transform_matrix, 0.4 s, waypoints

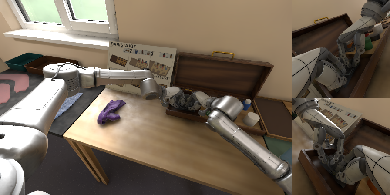R 687 -51 34, 22 27 -94, 83 44 33, 0, tips 17 43 134, 26 59 136, 7 58 135, -11 43 71. L 686 6 35, 17 -33 -93, -76 55 -34, 9, tips 16 -38 134, 26 -63 135, 7 -63 135, -11 -43 70. Base. Head 17 41. Camera 137 25 548, 71 22 -66, 29 -96 0
right matrix: -0.503 0.835 0.224 0.687 0.855 0.442 0.271 -0.051 0.127 0.328 -0.936 0.034; gripper: 0.000; thumb: 0.017 0.043 0.134; index: 0.026 0.059 0.136; middle: 0.007 0.058 0.135; ring: -0.011 0.043 0.071
left matrix: -0.627 -0.759 0.173 0.686 -0.763 0.555 -0.332 0.006 0.156 -0.340 -0.927 0.035; gripper: 0.009; thumb: 0.016 -0.038 0.134; index: 0.026 -0.063 0.135; middle: 0.007 -0.063 0.135; ring: -0.011 -0.043 0.070
base: 0.000 0.000 0.000
head: 0.299 0.722

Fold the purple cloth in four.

right matrix: -0.503 0.834 0.225 0.691 0.855 0.442 0.272 -0.050 0.127 0.329 -0.936 0.036; gripper: 0.020; thumb: 0.015 0.031 0.134; index: 0.026 0.070 0.135; middle: 0.007 0.070 0.135
left matrix: -0.628 -0.759 0.174 0.687 -0.763 0.555 -0.332 0.005 0.156 -0.341 -0.927 0.038; gripper: 0.024; thumb: 0.015 -0.031 0.134; index: 0.026 -0.071 0.135; middle: 0.007 -0.071 0.135; ring: -0.011 -0.043 0.071
